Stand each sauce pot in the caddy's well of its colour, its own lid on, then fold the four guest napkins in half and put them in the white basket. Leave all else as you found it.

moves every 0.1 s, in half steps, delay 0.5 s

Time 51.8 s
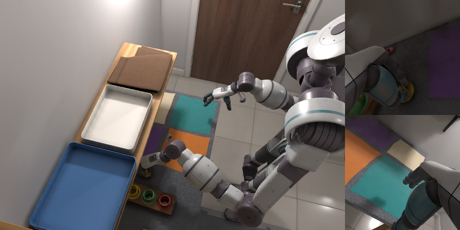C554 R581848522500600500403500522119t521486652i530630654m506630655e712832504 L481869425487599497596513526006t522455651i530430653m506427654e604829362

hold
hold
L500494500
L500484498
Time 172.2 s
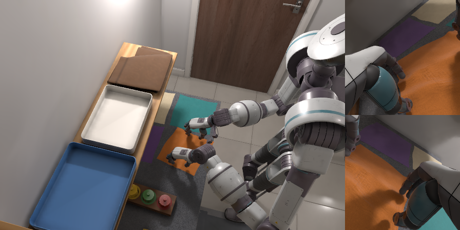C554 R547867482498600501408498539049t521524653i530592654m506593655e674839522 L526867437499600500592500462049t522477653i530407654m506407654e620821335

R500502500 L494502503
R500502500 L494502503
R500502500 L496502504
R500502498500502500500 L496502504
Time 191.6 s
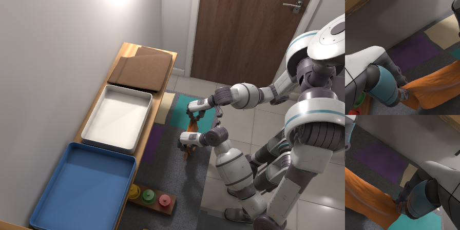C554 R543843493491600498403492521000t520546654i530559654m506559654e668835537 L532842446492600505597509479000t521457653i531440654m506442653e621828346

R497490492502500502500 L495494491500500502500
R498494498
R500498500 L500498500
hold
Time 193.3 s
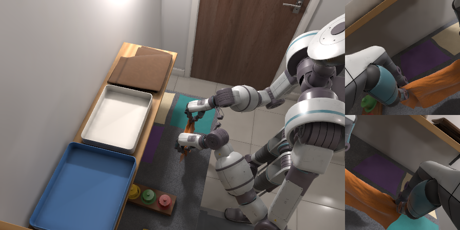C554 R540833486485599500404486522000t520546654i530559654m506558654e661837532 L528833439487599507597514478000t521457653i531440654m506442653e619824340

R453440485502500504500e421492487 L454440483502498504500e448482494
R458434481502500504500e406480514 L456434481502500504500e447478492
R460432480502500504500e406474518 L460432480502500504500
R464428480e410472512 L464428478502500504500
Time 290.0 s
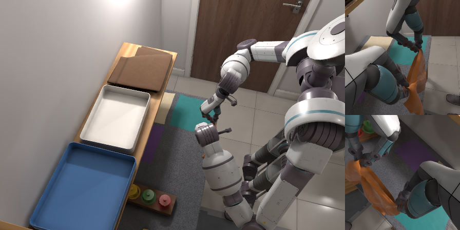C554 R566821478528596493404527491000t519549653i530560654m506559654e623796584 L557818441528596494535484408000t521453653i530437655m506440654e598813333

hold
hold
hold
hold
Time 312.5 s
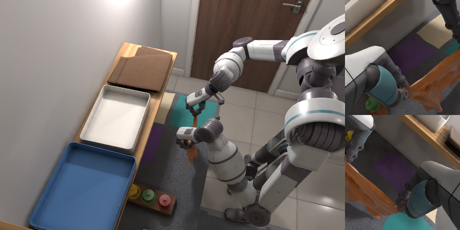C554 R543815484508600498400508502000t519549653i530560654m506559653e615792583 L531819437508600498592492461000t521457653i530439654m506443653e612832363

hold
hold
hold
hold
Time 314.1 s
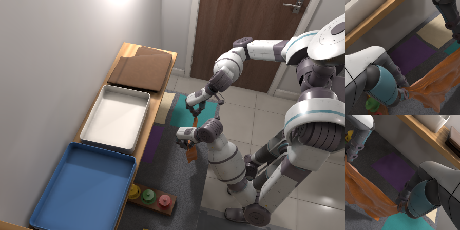C554 R543815484508600498400508502000t519549653i530560654m506559653e615792583 L531819437508600498592492461000t521457653i530439654m506443653e612832364

R533500492499496494500 L531502489501514494500
R537502490499494492500 L536504488501516492500
R537504492497494492500 L538504488501516490500e509494473
R537504492497496492500 L536504488499516490500e501484454
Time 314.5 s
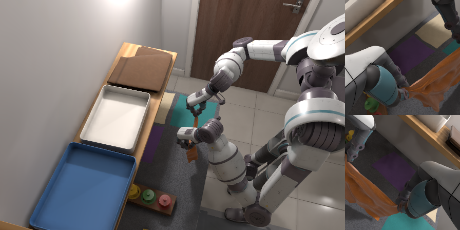C554 R544815483509600498400509501000t519549653i530560654m506559653e615792583 L533819437509600498591491459000t521457653i530439654m506443653e613832363

R537502492497496492500 L536504488499516490500e493472437
R537500490497494490500 L536504488501516490500e489466430
R539506490497494490500 L536510488501516488500e490464428
R537506492497494490500 L534510488501516488500e487462430
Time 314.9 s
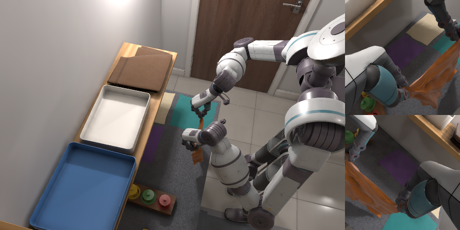C554 R551816481513599497401513498000t519549653i530560654m506559653e616793584 L540819435513599497585487450000t521457653i530439654m506443653e615832359

R535504494497494490500 L531506489501516488500e489460436
R535508496495494487500 L533510490502514486500e499472454
R533508495495494487500 L533512490502514486500e507482469
R535510496495494487500 L531516489502514486500e506480464
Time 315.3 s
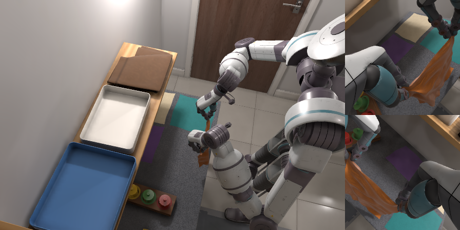C554 R560816479520598495402519494000t519550653i530560654m506559654e619793584 L549820433520598495578481440000t521457653i530439654m506443653e614827348

R531508495497494490500 L527512491501512488500e498472462
R525508497497496490500 L523512490501510488500e498474464
R516506498497496492500 L515512492501506490500e500484478
R510506499499498494500 L509510493501504494500
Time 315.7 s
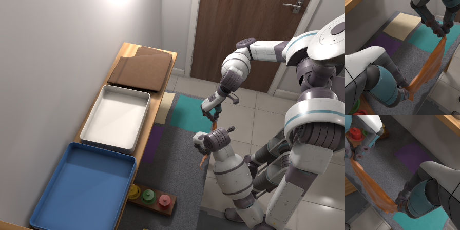C554 R567817477527596493404526490000t519550653i530560654m506560654e621794584 L556821431527596494569476432000t521457653i530439655m506443653e613820335

hold
hold
hold
hold
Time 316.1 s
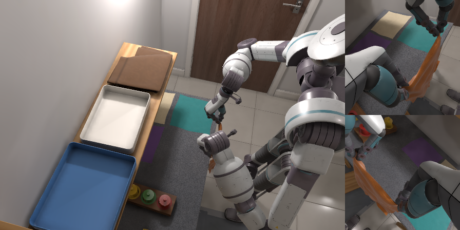C554 R574818476534594492407533486000t519550653i530561654m506560654e623795585 L562823429535593492561471427000t521457653i530438655m506443653e613815329

hold
hold
hold
hold
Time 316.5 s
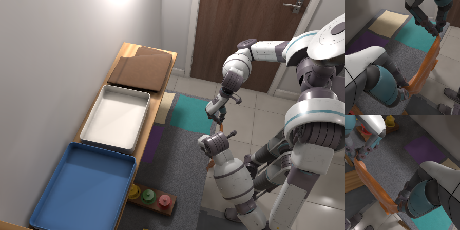C554 R574819475536593492407534485000t519550653i530561654m506560654e623796585 L563824429536593492560470426000t521457653i530438655m506442653e613814327

hold
hold
R504506502 L500508496
R508514503502500502500 L504514496498498502500
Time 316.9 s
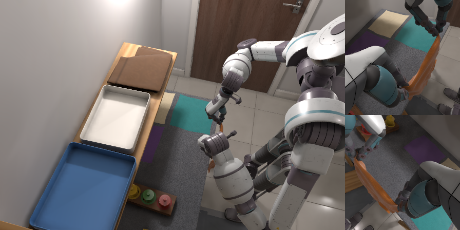C554 R574819475536593492407535485000t519550653i530561654m506560654e623796585 L563824429536593492560470426000t521457653i530438655m506442653e613814327

R512524501502502504500 L511524495498494504500
R516534500503504506500 L515534494497492508500
R520544498503504508500 L519546492497490510500
R520552498505504509500e534512504 L519550492499488512500
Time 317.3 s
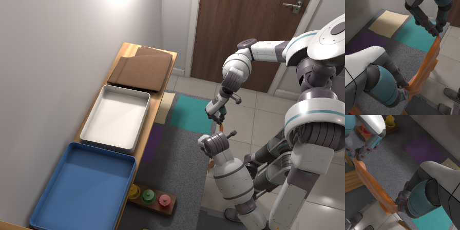C554 R574819475536593491407534485000t519550653i530561654m506560654e623796585 L563824429536593492560470426000t521457653i530438655m506442653e613814327

R516556500505504511500e534512504 L515552494498486514500
R510556501505506513500 L509554495498486514500
R508558501505506513500 L505554494498486514500
R506556501505504513500 L502552496498486514500
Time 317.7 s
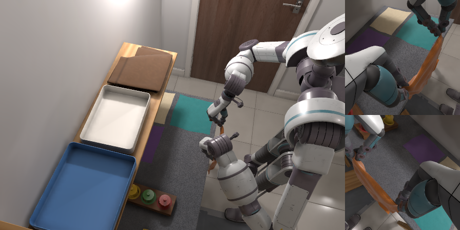C554 R577825475533594492406532488000t519550653i530561654m506560654e626797585 L566830428533594492565471429000t521457653i530438655m506442653e619815326

R506558501505504513500 L504554496498486514500
R504560502504504515500 L504554496498486516500
R502558502504504515500 L502554498500484516500
R502556502505506513500e530510497 L500552498500484514500
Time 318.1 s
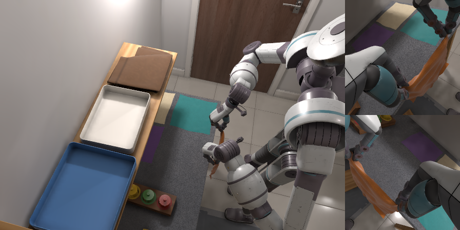C554 R580836474525597494403525493000t519550653i530561654m506560654e634801585 L568840428526597495574477437000t521457653i530438655m506442653e632815323

R502552500503504512500e526508497 L500550498501488512500
R500546502503502512500e525508497 L500544498501490512500
R502536502503502508500e519508496 L500534498499492510500
R500520502 L498520498499494506500
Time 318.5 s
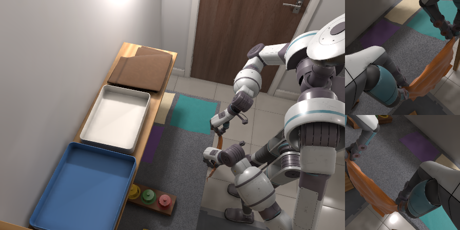C554 R580847474517598496402517496000t519550653i530561654m506560654e641805584 L569850427518598496581483444000t521457653i530439655m506443653e645816324

hold
R500506500
hold
L500502500
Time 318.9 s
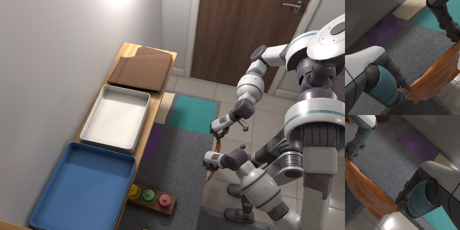C554 R580858474508600498400508499000t519550653i530560654m506560654e647807583 L569861427509600498588492453000t521457653i530439655m506443653e657817327

hold
hold
hold
hold
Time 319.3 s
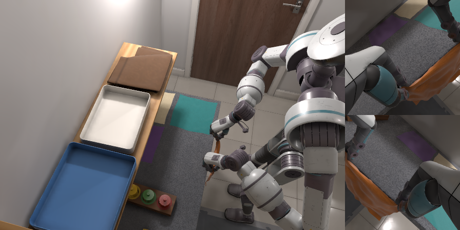C554 R579860474507600499400507500000t519550653i530560654m506560654e648808582 L568862427507600498589493455000t521457653i530439654m506443653e660818328

hold
R496504502500500502500 L496502500500500502500
R489506505502502504500 L492502501502498504500
R481508506502502504500 L484504502502496504500
R471510507501502506500 L477506504501496506500
R463512510501504506500 L469506507501496508500
R457512511501504506500 L465506508501494508500
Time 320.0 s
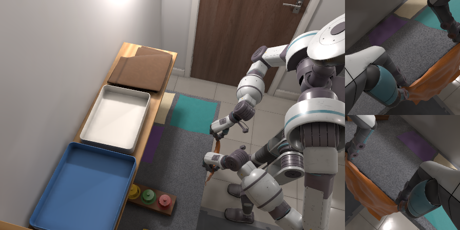C554 R579860474507600499400507500000t519550653i530560654m506560654e648808582 L568862428507600498589493454000t521457653i530439654m506443653e660818328

R452508513501504508500 L461504508
R452504513e480496500 L461502508500496504500
R452502513501502506500e476494499 L459502508501496506500
R450502513 L459502510501496506500
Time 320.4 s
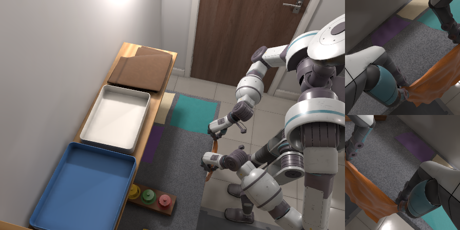C554 R575861475504600499400504501000t519550653i530560654m506560654e648808582 L565863428504600500590496456000t521457653i530439654m506443653e660819330

R453502511502502504500 L459500510
R452502513502502504500 L459500510500498504500
R452502513502502504500 L457502509502498504500
R452500513502502504500e478494498 L457502509502498502500
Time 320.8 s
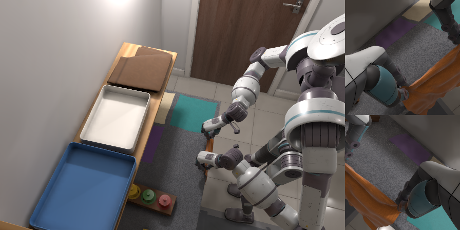C554 R566863478499600500400499504000t519550653i530560654m506559654e645808581 L557863430500600500591500460000t521457653i530439654m506443653e657822334

R452500513e476492499 L455500509500498502500
R450500513500502502500e476494497 L455500509500498502500
R452504513e478498496 L457502509500496502500
R450500513500502502500e476496495 L455500511
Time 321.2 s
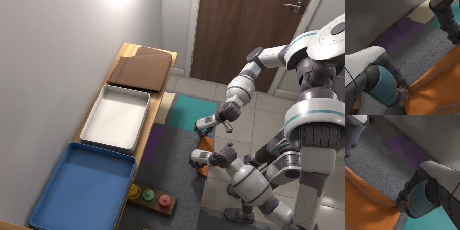C554 R556863480497600501400497505000t519550653i530560654m506559654e640808580 L548863432497600501592503462000t521457653i530439654m506443653e652826339

R450500513 L455500511500498500500
R450502513500502502500 L453500509500498500500
R450502513 L453502509500496500500
R452502513500502500500 L455502511
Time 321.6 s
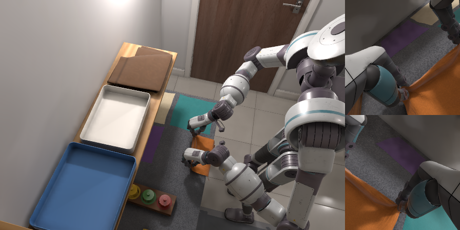C554 R546863482495600501400495507000t519550653i530560654m506559654e636807579 L539864434495600501593505463000t521457653i530439654m506443653e645828343

R450500513 L455500511502496502500
R452502513500502500500e473494493 L455500511
R457502511500502502500e474494495 L459502508500498500500
R463502508500502502500e481496494 L463500508500498500500
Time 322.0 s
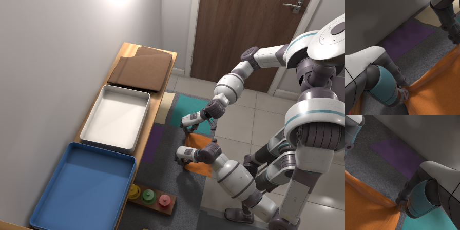C554 R535864485495600501400495508000t520550653i530560654m506559654e631806578 L529864437495600501594505465000t521457653i530439654m506443653e637831348

R475500505 L473500505
R485498504 L483498504
hold
R498500502
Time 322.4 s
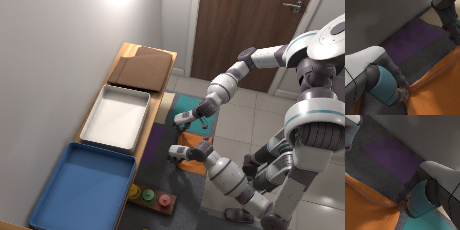C554 R525864487495600501401495509000t520550653i530560654m506559654e625806576 L519864439495600501595505468000t521457653i530439654m506443653e630832354

hold
hold
R502502500 L500502498
R502504500500502500500
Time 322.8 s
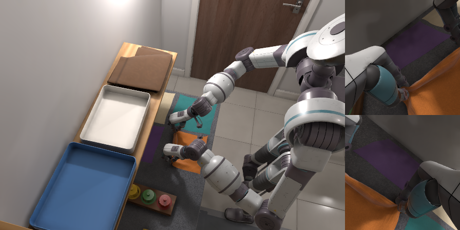C554 R519864488495600501401495510000t520550653i530560654m506559654e622805575 L513865440495600501595505469000t521457653i530439654m506443653e624833357

R504506500500502498500 L502506498500498498500
R504508498 L504510498
R504512498500502498500 L504512498498498498500
R506514501498502498500 L506512499498498498500
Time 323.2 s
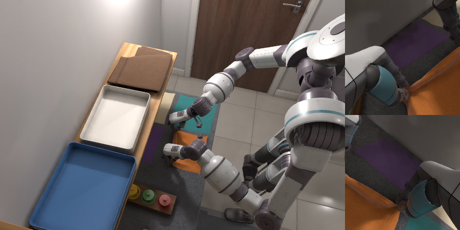C554 R519864489494600501401494510000t520550653i530560654m506559654e622805575 L513865440495600501595505469000t521457653i530439654m506443653e625833357

R506514501498502498500 L506514499500498498500
R504514500500502498500 L506514499500498498500
R504514498500502498500 L504514498
R504514498500502498500 L504514498498498498500
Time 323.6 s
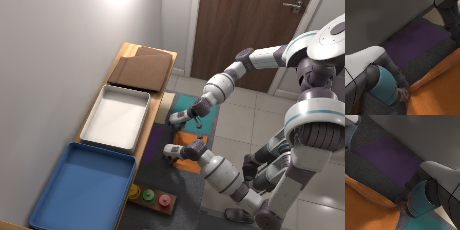C554 R519866488495600501401495511000t520550653i530561654m506559654e622805575 L514866440496600501595504470000t521457653i530439654m506443653e625833357

R504514500500502498500 L504514498
R502512500 L502516498
R502508500 L502514498500498498500
R502508502
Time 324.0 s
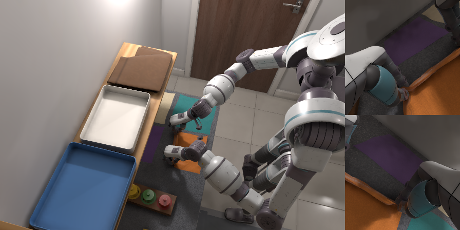C554 R521868488497600500401497513000t520550653i530561654m506559654e623807574 L515869440497600501596503471000t521457653i530439654m506443653e626834358

L498502500500500500500
hold
hold
hold
